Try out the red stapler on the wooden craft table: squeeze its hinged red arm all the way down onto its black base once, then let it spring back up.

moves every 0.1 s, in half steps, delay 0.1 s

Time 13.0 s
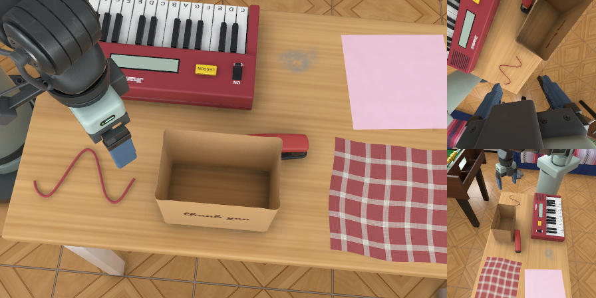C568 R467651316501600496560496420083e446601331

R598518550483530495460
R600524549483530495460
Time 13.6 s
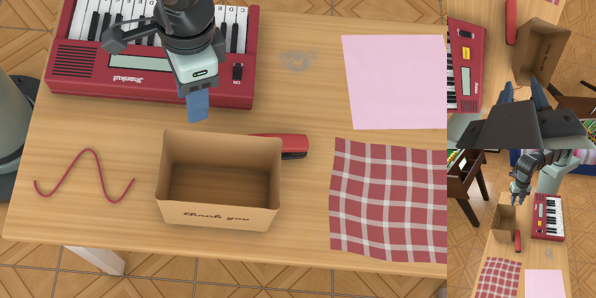C568 R496659331502597477531478408034e471609353

R578568533482530493500
R575582528482530493500
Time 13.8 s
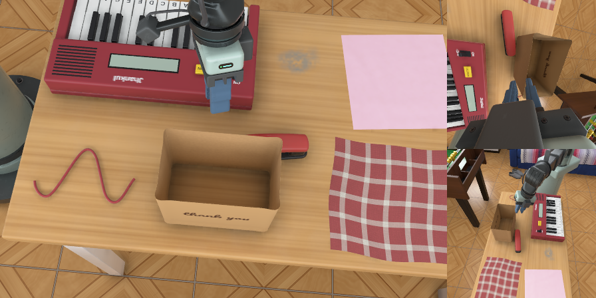C568 R505666335502596471521471406016e479614359

R557586511482530493500
R547594499482530493500
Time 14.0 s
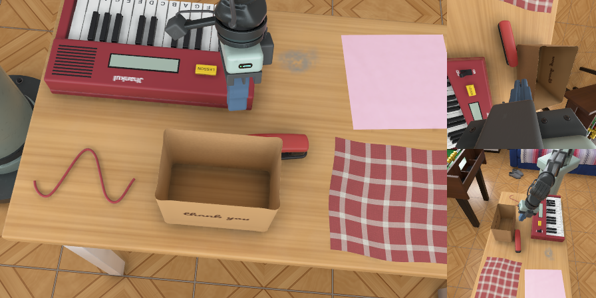C568 R512674338500594465510465407000e487622365

R526584487487526495500
R513570481489520496500
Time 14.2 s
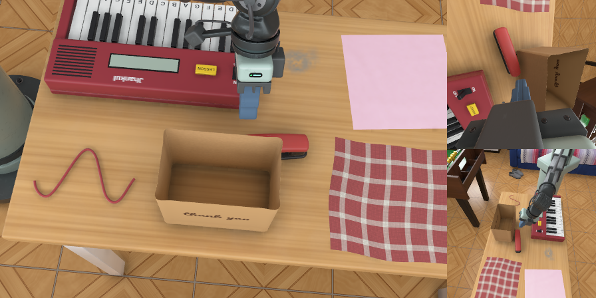C568 R516684337498591459499459409000e493632368

R503542483
R500518492498504500500
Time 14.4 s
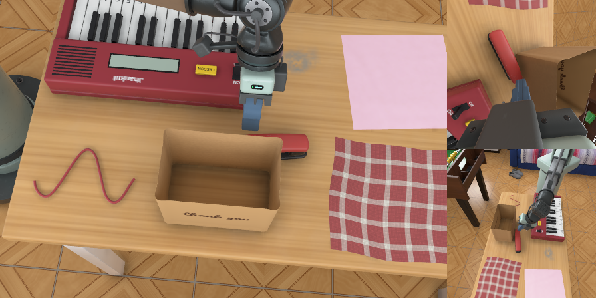C568 R517690335497590456493456410000e495639368

hold
hold
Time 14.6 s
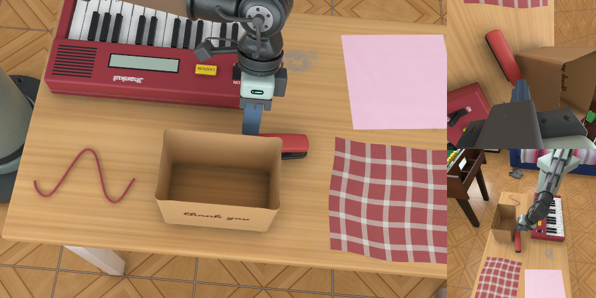C568 R517691334496590456493456411000e496642368

hold
R500504498
R498524490
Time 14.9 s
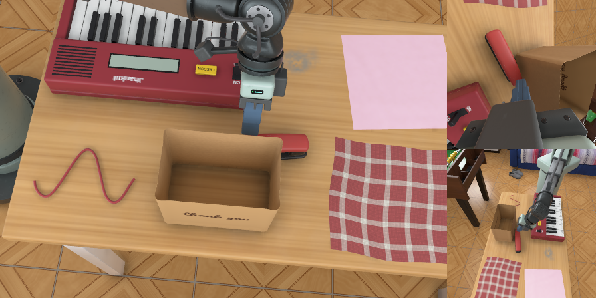C568 R517691334496590456493456410000e496642368

R495542485
R494544489
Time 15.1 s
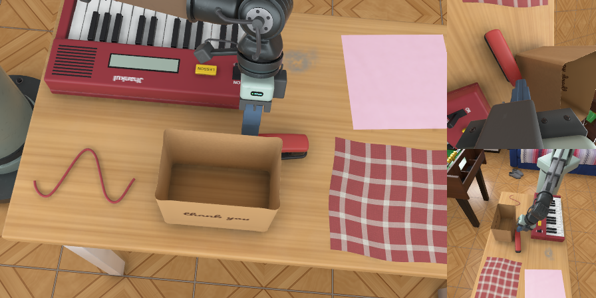C568 R517692334496590456493456410000e496643367

R497538495
R498528498
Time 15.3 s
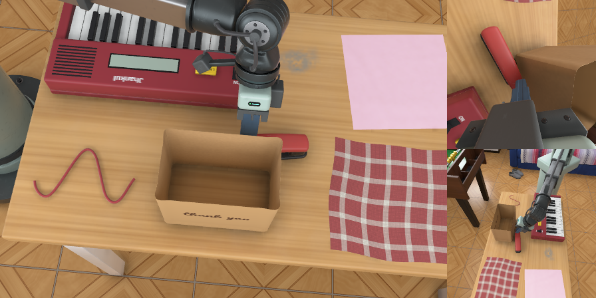C568 R516698332496590456493456410000e495647366

R496526499
R496526501
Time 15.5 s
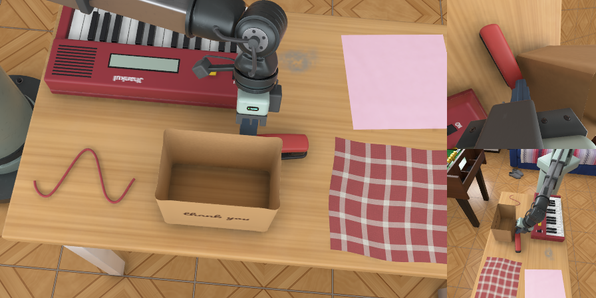C568 R516701332496590456493456410000e495650365

R496528501
R498522500
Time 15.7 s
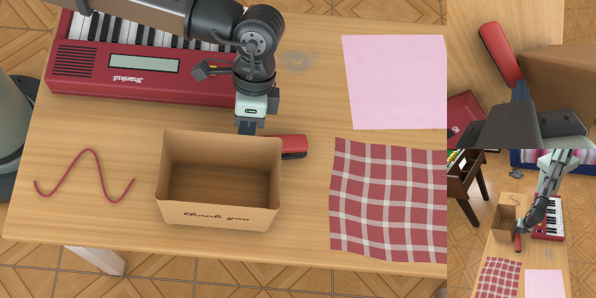C568 R515703332496590456493456411000e494652365

R498518500
hold
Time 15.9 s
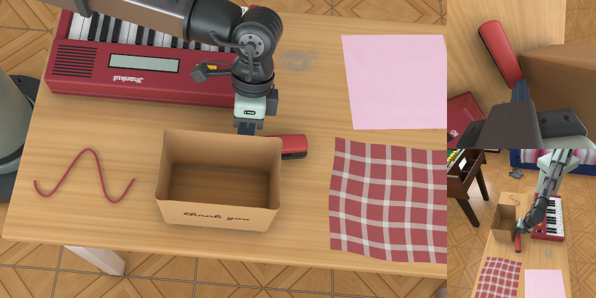C568 R515704332497590456492456411000e494653366

R500512500
R502496500502500502500
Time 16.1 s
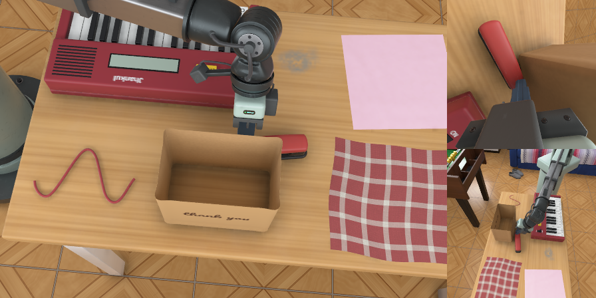C568 R515704332497589455492455411000e494653366

R504476501
R506450501
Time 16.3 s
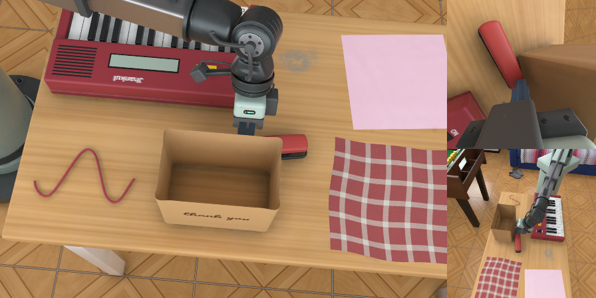C568 R515703332497590456492456411000e494653366

R504434501
R502452500
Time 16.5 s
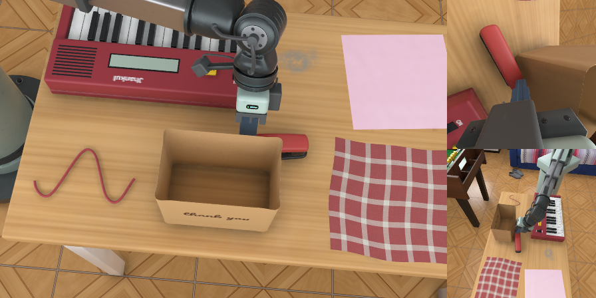C568 R516697332497590456492456410000e494648366

R500480500
hold
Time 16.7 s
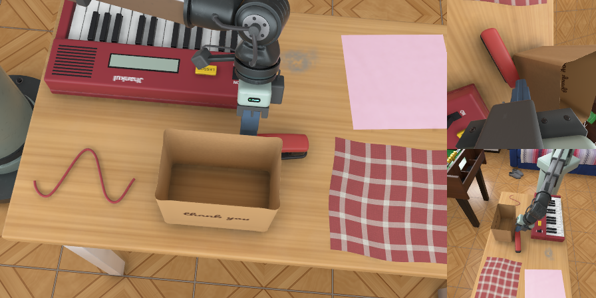C568 R516693332496590456493456410000e495643365

hold
R502474512500500500540
R503446526500500500540
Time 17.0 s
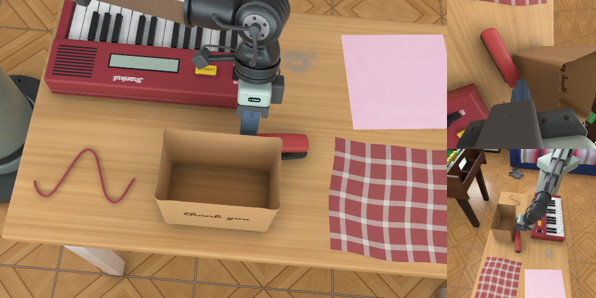C568 R516693332496590456493456410000e495643365

R503426536500500500540
R504424538500500500540
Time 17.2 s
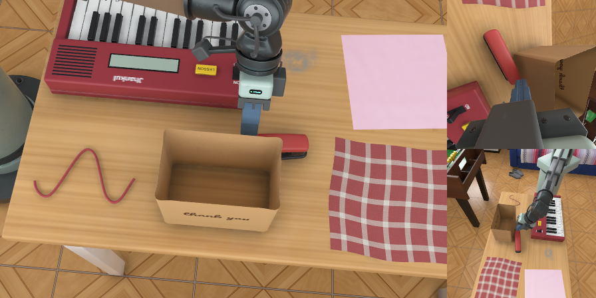C568 R516688334496590456493456410004e495638368

R504418538500500500540
R503424536500500500540
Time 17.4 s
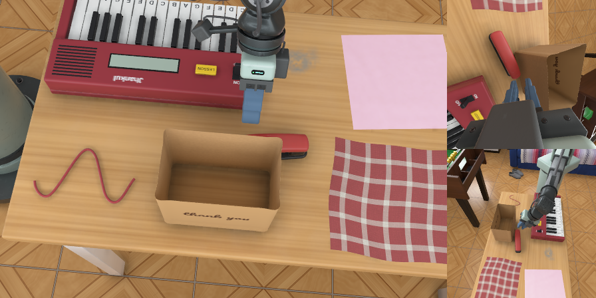C568 R517680338497590456493456410022e495631371

R503428536500500500540
R504436532500500500540
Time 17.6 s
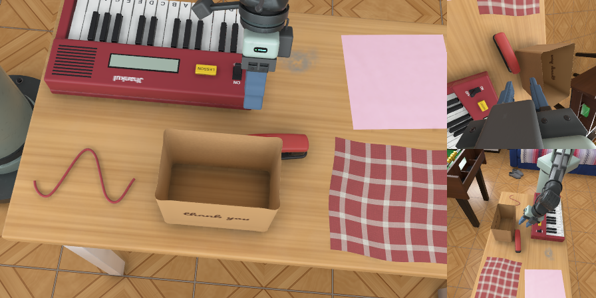C568 R517672342497590456493456410040e495624374

R503444526500500500540
R502456522500500500536
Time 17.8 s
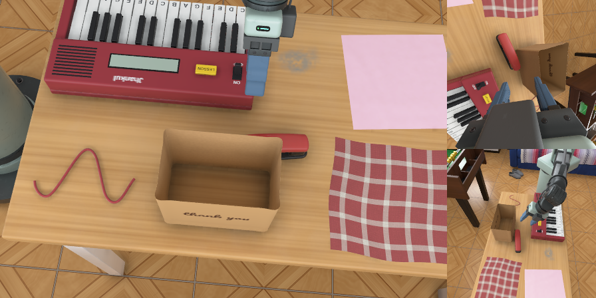C568 R517665346497590457493456410058e496618377

R501468516
R500476512
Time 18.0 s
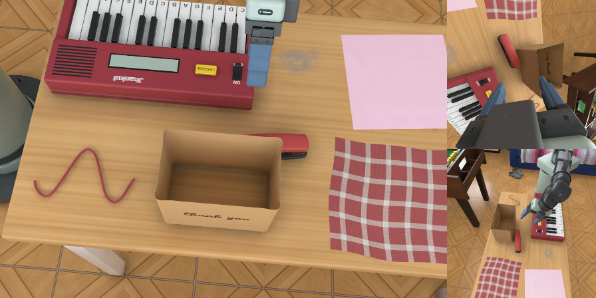C568 R517660348497590457493456410076e496614379

R501488504
R500496502
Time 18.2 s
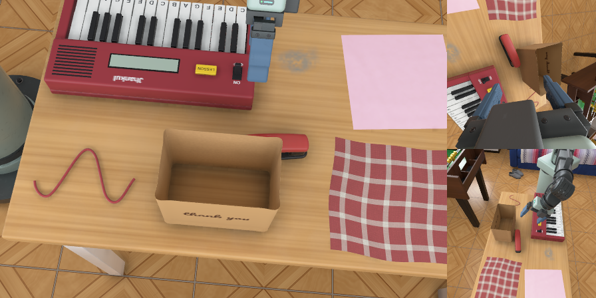C568 R518657349497590457493456410094e496612380

hold
hold
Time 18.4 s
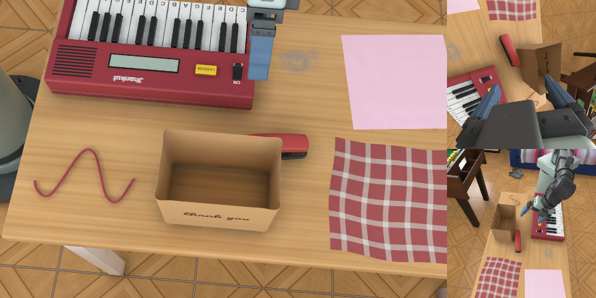C568 R518657349497590456493456410094e496611381

hold
hold
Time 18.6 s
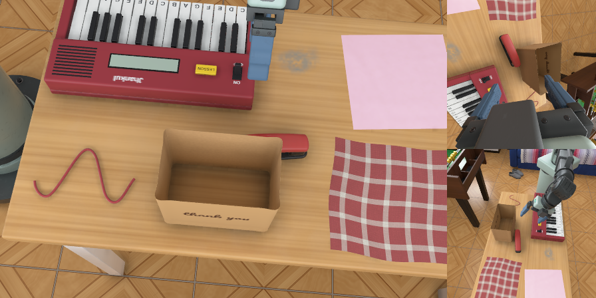C568 R518657349497590456493456410094e496611381

hold
hold
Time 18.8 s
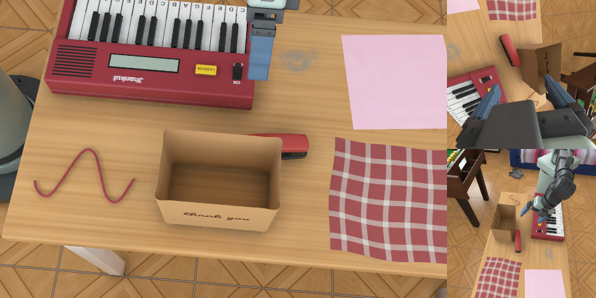C568 R518657349497590457493456410094e496611381

hold
hold
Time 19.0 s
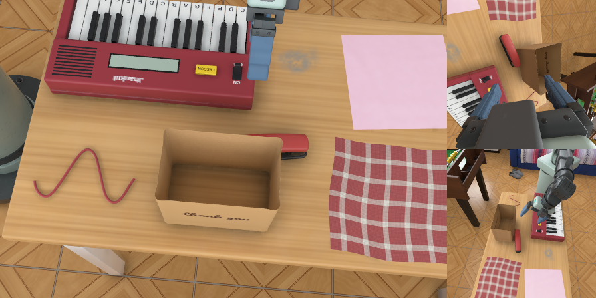C568 R518657349497590457493456410094e496611381

done
